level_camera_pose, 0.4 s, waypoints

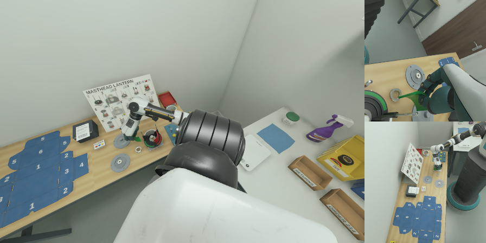R -282 617 337, -21 98 4, -47 -6 -88, 0, tips 15 40 124, 23 54 125, 6 54 125, -10 42 56, -22 42 51. Base. Head -69 54. Camera 1553, 0 81 59, 100 0 0
R430654334479598504453494412000t500500500i500500500m500500500r500500500l500500500 B500500500 E500500

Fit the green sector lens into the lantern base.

R444659329479598503454493411000t502514495i499493497m499493497r500500501l501500500
